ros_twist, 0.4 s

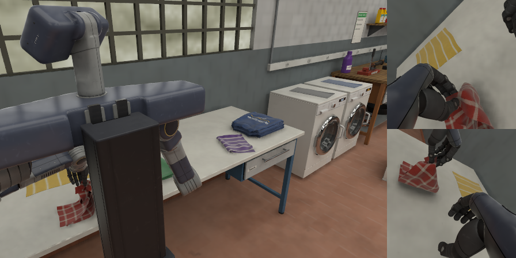R 450 -248 933, 10 14 -98, 58 80 17, 51, tips 15 14 124, 21 80 125, 4 80 125, -12 81 122, -27 83 109. L 458 -46 939, 2 0 -100, -99 15 -2, 1, tips 16 -42 123, 21 -57 125, 4 -58 125, -12 -53 121, -28 -54 109. Base. Camera -585 196 1611, 71 -58 -40, -63 -77 0

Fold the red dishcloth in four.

right_twist: {linear: {x: 0.000, y: -0.001, z: 0.000}, angular: {x: 0.00, y: 0.00, z: 0.00}}
right_gripper: {position: 0.051}
right_thumb: {thumb_x: 0.000, thumb_y: 0.000, thumb_z: 0.000}
right_index: {index_x: 0.000, index_y: 0.000, index_z: 0.000}
right_middle: {middle_x: 0.000, middle_y: 0.000, middle_z: 0.000}
right_ring: {ring_x: 0.000, ring_y: 0.000, ring_z: 0.000}
right_little: {little_x: 0.000, little_y: 0.000, little_z: 0.000}
left_twist: {linear: {x: -0.001, y: -0.019, z: 0.011}, angular: {x: 0.00, y: 0.00, z: 0.00}}
left_gripper: {position: 0.000}
left_thumb: {thumb_x: 0.000, thumb_y: 0.000, thumb_z: 0.000}
left_index: {index_x: 0.000, index_y: 0.000, index_z: 0.000}
left_middle: {middle_x: 0.000, middle_y: 0.000, middle_z: 0.000}
left_ring: {ring_x: 0.000, ring_y: 0.000, ring_z: 0.000}
left_little: {little_x: 0.000, little_y: 0.000, little_z: 0.000}
cmd_vel: {linear: {x: 0.000, y: 0.000}, angular: {z: 0.000}}
